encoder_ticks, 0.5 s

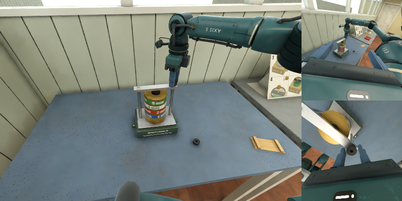R joints 108 27 -106 70 -73 88 -14, 566 -171 255, 0 0 -100, 81 -58 0, 38. L joints 18 54 60 134 -48 87 1, 239 271 491, 50 -85 -16, -86 -50 -3, 110. Torso joints 460. Base. Head -8 40. Camera 113 -12 547, 76 -11 -64, -14 -99 0
3273,2351,840,2839,1221,3050,1888,38,2252,2662,2732,3578,1501,3043,2060,110,460,0,0,2048,1958,2504

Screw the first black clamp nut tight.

3248,2355,888,2839,1185,3077,1169,38,2252,2663,2732,3577,1502,3043,2060,110,459,0,0,2048,1958,2504
